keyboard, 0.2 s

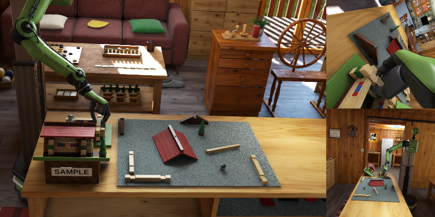R -215 959 1569, 4 91 -41, 99 0 10, 17, tips 15 31 125, 24 63 125, 6 62 125, -10 43 56. Base. Camera 1036, 4 49 87, 100 -8 0

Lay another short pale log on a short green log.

> z5 thumb 0 -2 0 index 0 2 0 middle 0 1 0
